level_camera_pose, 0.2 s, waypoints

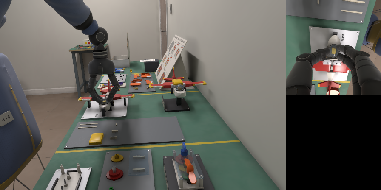R -188 333 991, -2 100 0, -100 -2 -5, 18, tips 0 -21 176, 15 19 178, -15 20 178. Base. Camera 398, -2 32 95, 100 6 0
R453583498498600500400498495018t500500500i500500500m500500500 B500500500

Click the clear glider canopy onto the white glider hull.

R453586498498600500400498495003t500524489i500482493m500479492
